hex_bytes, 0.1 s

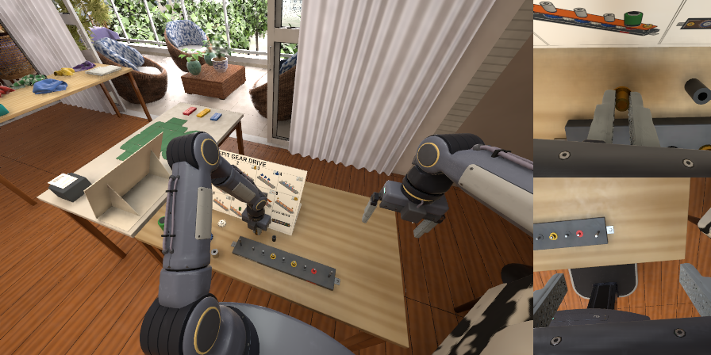R 312 439 271, 0 100 0, 94 0 -35, 110. L -41 782 452, 0 100 0, 89 0 -45, 13. Base. Camera 1597, 0 71 71, 100 0 0

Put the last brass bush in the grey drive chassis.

800800800800800800000785820787800800800FFF800800800
